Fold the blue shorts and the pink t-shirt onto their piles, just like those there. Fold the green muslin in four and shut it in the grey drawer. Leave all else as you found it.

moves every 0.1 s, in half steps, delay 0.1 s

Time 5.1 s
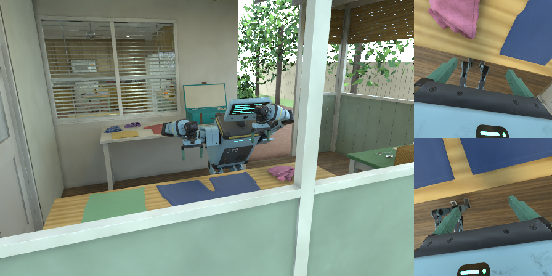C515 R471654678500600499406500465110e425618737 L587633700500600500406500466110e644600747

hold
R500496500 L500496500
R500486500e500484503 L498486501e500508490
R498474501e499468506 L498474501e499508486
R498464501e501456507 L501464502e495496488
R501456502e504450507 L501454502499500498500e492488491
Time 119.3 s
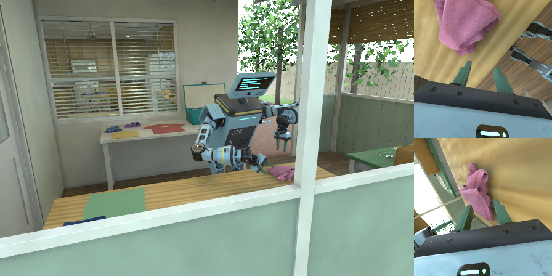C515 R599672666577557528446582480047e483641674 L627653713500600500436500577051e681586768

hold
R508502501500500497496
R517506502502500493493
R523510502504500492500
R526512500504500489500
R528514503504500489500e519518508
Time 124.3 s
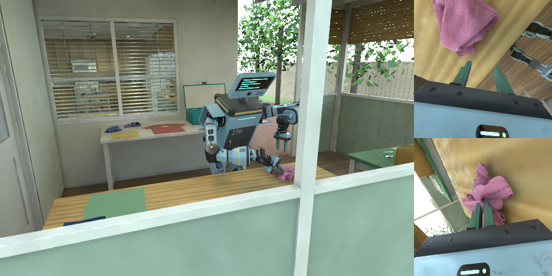C515 R620677671573563526441578479005e504641671 L627653713500600500436500577051e681586768

R485468497499498506500
R485470497499498506500
R483472498498500507500
R480472498498500507500
R477472501498500507500
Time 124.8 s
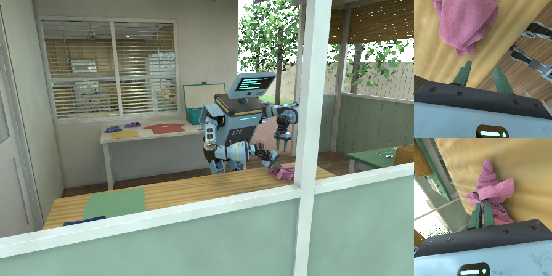C515 R616668670570567525437574477005e501636668 L627653713500600500436500577051e681586768

R473472502496500508500
R468472503496500508500
R467472504498500510500
R465472505498500510500
R465472508496498511500
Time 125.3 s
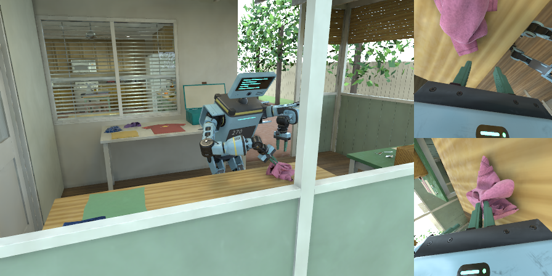C515 R608660671564573523431568475005e496630666 L627653713500600500436500577051e681586768

R462472508496498511500
R464474506498500510500
R467476507496500508500
R469478507496500508500
R474480506498500507500e485476497
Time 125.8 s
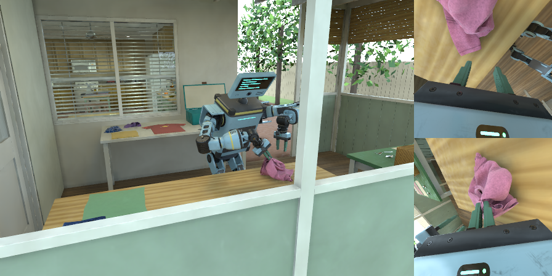C515 R598653673557579521426561473005e490624665 L627653713500600500436500577051e681586768

R478484505498500507500
R483488504
R491494502500500503500
hold
hold
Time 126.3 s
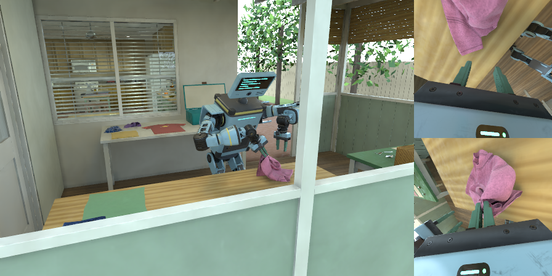C515 R593649674554582519423557472005e488621665 L627653713500600500436500577051e681586768

hold
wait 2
R500490497500502500500 L501500502498500501500
R500480497502504499500 L505498503495500504500
R502470496500508497500 L509496505495500507500
R502464493500510497500 L511496507495500507500
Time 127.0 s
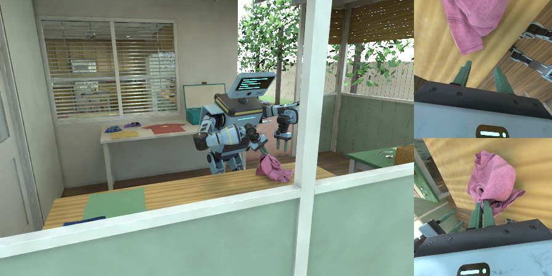C515 R594646673556581518423558475005e488619665 L628653713497600498436500577051e682587771

R504460492500510497500 L512494505494500508500e514498527
R502458493502510496500 L512494505494500508503
R504454492501512494500 L514494507494500508500
R502454490501512494500 L516494507492500509500
R504454492502514496500 L518494509490500510500
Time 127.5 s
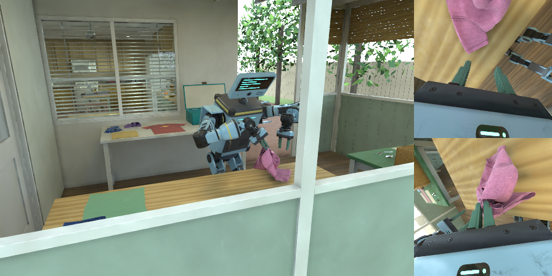C515 R594634671561578512423562484005e488615664 L632651715490599491436500577054e687588780

R504454492500514497500 L518494509490500510500
R504458492500514497500e500476497 L519492508490500510500
R504460492502514496500 L518492509492500512500
R504462492500516497500 L518492509492500512500
R504464492500518497500 L520492509490500510503
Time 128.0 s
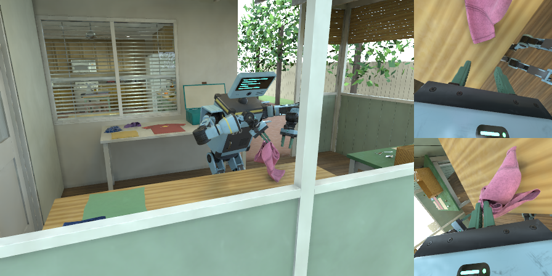C515 R595622669564577504424564495005e489610663 L637649717479596482436500577054e692591792

R505462493499518496500 L520492509490500510500
R506462492499520496500 L519492510492500512500
R507462489500522497500 L518492509492500512500
R508462491500524497500 L518492509490500510500
R508464491499526496500 L518492509490500510500
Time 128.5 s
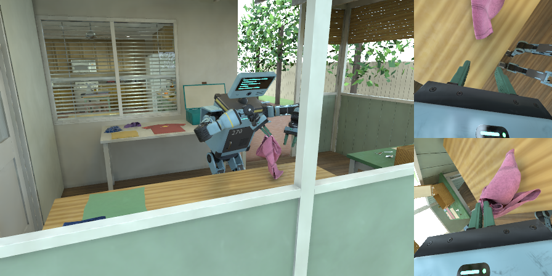C515 R597611666566574491426567510005e492604662 L642647720469591474436500577057e694595804

R506464492499526496500 L518492509490500510500
R506466492497524497500 L516492507492500509500
R506466492497522497500 L516494507492500509503
R506468492500522497500e517472499 L515494506492500509500
R508470494500522497500e518468500 L514494507494500508500
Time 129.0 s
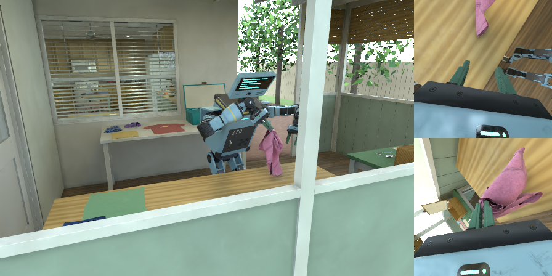C515 R599602664565572475433569526005e497598662 L647645722461586466436501577060e695598814

R505474493499520498500e518476500 L511494507495500507500
R505476493499518498500 L509494505495500507500
R503482495499514498500 L508496504497500505500
R503486497499510498500 L508498504498500504500
R502492499
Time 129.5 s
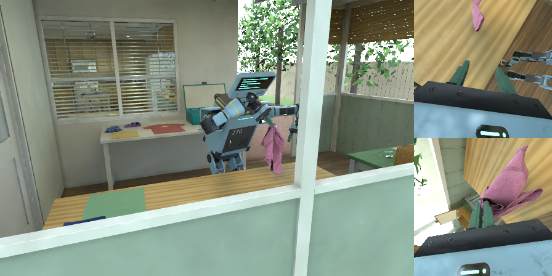C515 R600596663561571465438571535005e501593662 L650643723456582463436500577060e695599818

hold
hold
hold
hold
hold
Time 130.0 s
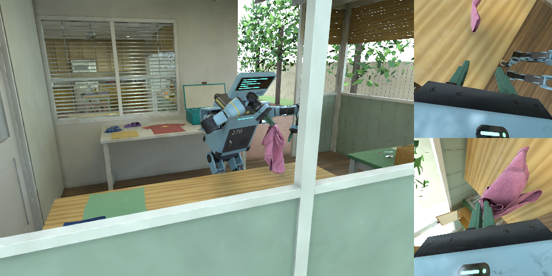C515 R600596663561571465439571535005e501593662 L650644724456582463436500577060e695599819

hold
hold
hold
hold
hold
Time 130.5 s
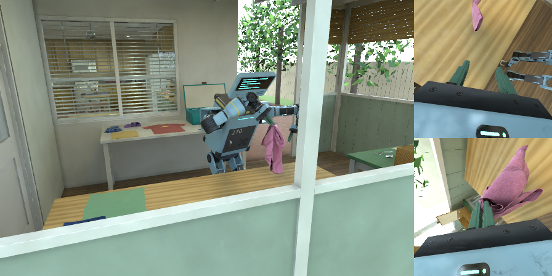C515 R600596663561571465438571535005e501593662 L650644724456582463436500577060e695599819

hold
hold
hold
hold
hold
hold
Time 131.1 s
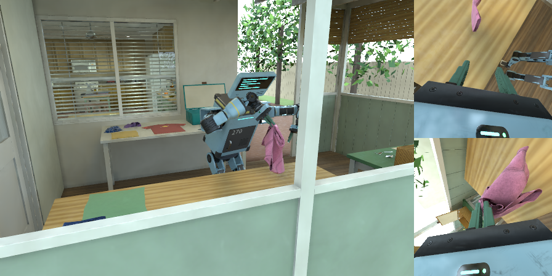C515 R600596663561571465438571535005e501593662 L650644724456582463436500577060e695599819

hold
hold
hold
hold
hold
hold
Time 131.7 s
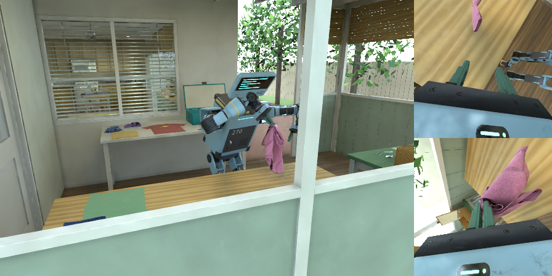C515 R600596663561571465438571535005e501593662 L650644724456582463436500577060e695599819

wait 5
L496506493498500501500
L491512486495498504500
L488518479495498507500
L485520476495498507500
L484524471494498505500
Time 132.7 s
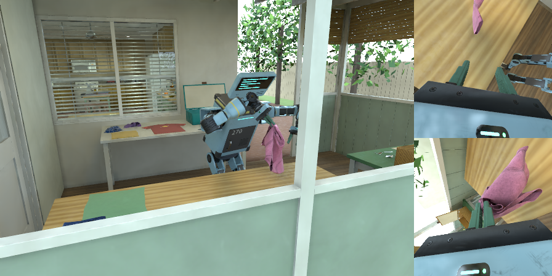C515 R600596663561571465438571535005e501593662 L648647720454579461435500576060e695601816

L483526470494498505500
L481530467494498508500
L481530464492498509497e500510472
L481530464492498509500e500514474
L481528464492496509500e497520471
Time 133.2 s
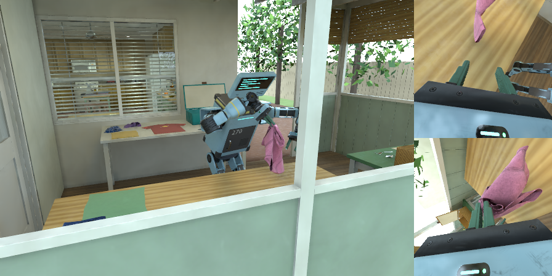C515 R600596663561571465438570535005e501593662 L643654711449573455434500575057e695605808

L481530464492496506500
L481530467492498506500
L483528467494498508500
L485526469494496508500
L486522473492496506500
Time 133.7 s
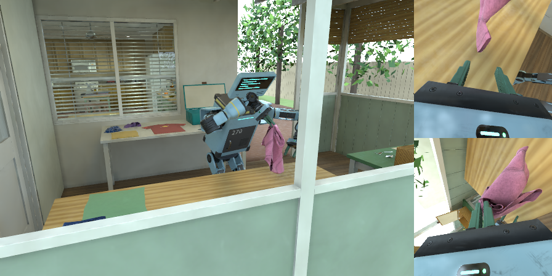C515 R600596663561571465438571535005e501593662 L638662701445566449432500573057e694612800

L487520477494498505500
L489516480495500504500
L493514485497498503500
hold
hold
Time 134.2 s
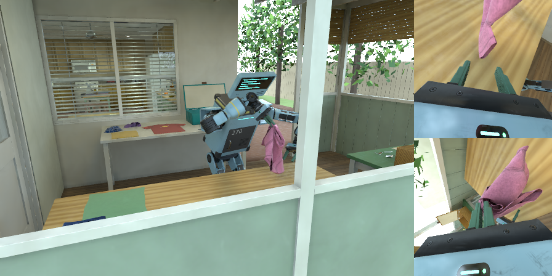C515 R600596663561571465438571535005e501593662 L635667696444562445430500572057e692616797

L498500501
hold
L499502498501500502497
L496504495498496501500
L492508494495490504497
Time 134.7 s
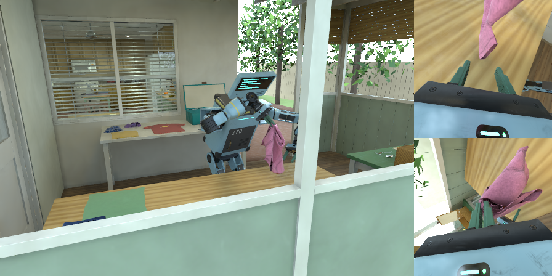C515 R600596663561571465438571535005e501593662 L634667696444562445430500571054e692616797

L487512490494486505500
L484516490494482505500e500492490
L481516487494482505500
L479514487492484506497
L480514488494488505500
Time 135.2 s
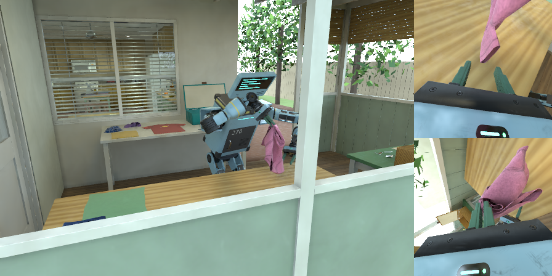C515 R600596663561571465438571535005e501593662 L630671693450556434420501561050e692616794

L481514490497492503500e492532494
L482514484498494501500e491528486
L481512480e489524480
L481512474e487520475
L482512471500500500496e486516470
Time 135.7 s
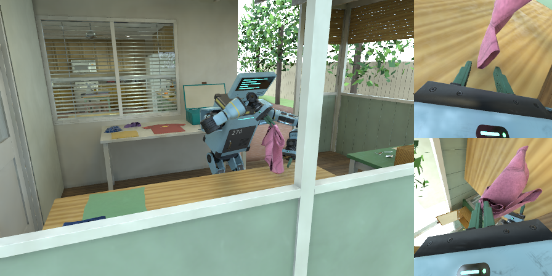C515 R600596663561571465438571535005e501593662 L624675688453553430417500556050e689623789

L483514473e486516470
L486510473500500500497e488512473
L489506478e491508479
L493502485
L498502494
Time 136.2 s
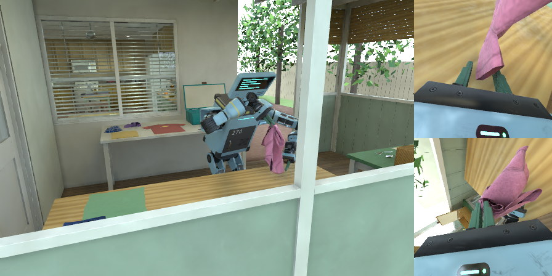C515 R600596663561571465438571535005e501593662 L620677681452553430417500556045e686626783

hold
L500500500
L500500500500500500490
hold
hold
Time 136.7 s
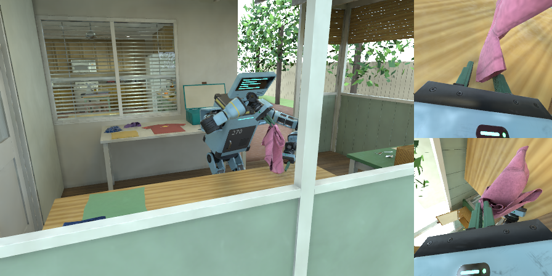C515 R600596663561571465438571535005e501593662 L620678681452553430417500556035e686626783

hold
L500500500500500500489
hold
L500500500500500500490
hold
